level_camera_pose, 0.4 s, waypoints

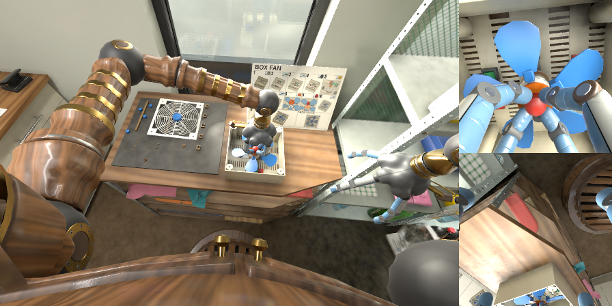R 447 608 221, -14 99 10, -98 -12 -16, 195, tips 0 -110 179, 109 0 179, 0 109 179, -109 0 179. L 115 737 442, 0 100 0, -56 0 83, 21, tips 0 20 177, 20 0 177, 0 -20 177, -20 0 177. Base. Head 6 60. Camera 820, 0 87 49, 100 0 0
R612652305486599510402488484195t500500500i500500500m500500500r500500500 L529684361500600500444500583021t500500500i500500500m500500500r500500500 B500500500 E500500

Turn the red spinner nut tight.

L529684361500600500518500598006t500487493i480501488m502520488r519499489 E499500
